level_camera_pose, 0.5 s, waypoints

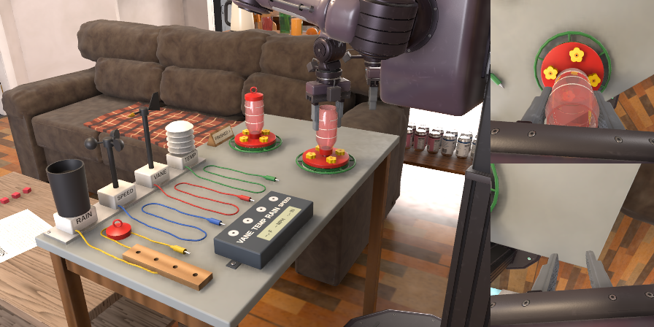R 379 455 1423, 0 100 0, 17 0 98, 38. L 209 451 1239, 0 100 0, 96 0 29, 56. Base. Camera 577, -2 41 91, 100 4 0
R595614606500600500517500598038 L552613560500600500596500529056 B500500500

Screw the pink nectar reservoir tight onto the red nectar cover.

L552615560500600500600500501047
